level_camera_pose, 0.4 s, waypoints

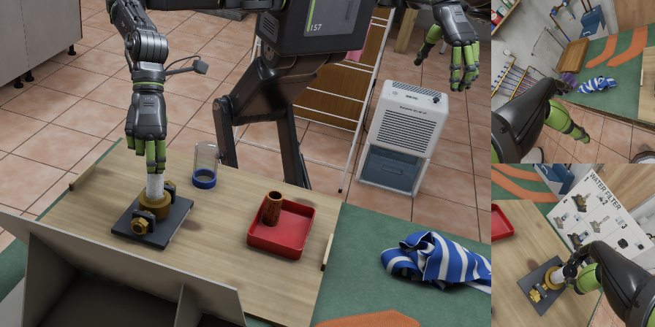R -104 611 845, 3 100 -1, 12 -1 -99, 25, tips 15 28 124, 24 67 126, 6 69 125, -10 41 57, -21 40 53. L 456 414 989, 0 100 0, -43 0 90, 96, tips 15 12 123, 21 -106 124, 4 -106 125, -13 -107 122, -28 -104 102. Base. Camera 777, 7 57 82, 99 -12 0
R474653461503600499512499401025t500500500i500500500m500500500r500500500l500500500 L614603497500600500457500590096t500500500i500500500m500500500r500500500l500500500 B500500500

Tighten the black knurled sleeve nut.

R474653461503600500441502419010t503518495i498486496m500488496r499501499l500501498
